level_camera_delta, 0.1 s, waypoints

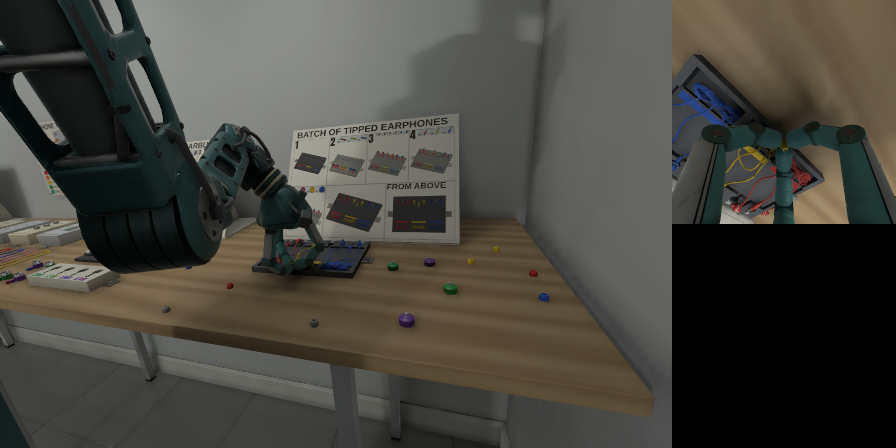R -106 244 516, 0 100 0, -100 0 -3, 8, tips 0 -12 135, 11 6 135, -11 6 135. Base. Camera 255, -3 30 95, 100 10 0

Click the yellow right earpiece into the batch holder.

R500499499500500500492t500502498i497498498m503498497 B500500500
